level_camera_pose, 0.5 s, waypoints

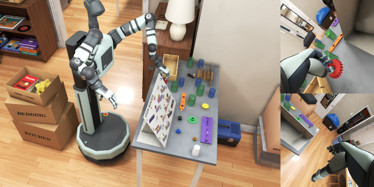R -158 976 907, 0 100 0, 91 0 -41, 81, tips 13 -10 103, 18 89 104, 3 90 105, -11 90 102. L 201 1259 1424, 1 100 0, -95 0 30, 8, tips 14 -28 104, 19 -48 105, 5 -50 105, -9 -34 50. Base. Camera 1382, 1 71 71, 100 -1 0
R461744477500600500591500459081t500500500i500500500m500500500r500500500 L550815606501600500405500530008t500500500i500500500m500500500r500500500 B500500500

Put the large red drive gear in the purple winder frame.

L569797612500600500407500537000t500485494i499507498m500510495r500498498
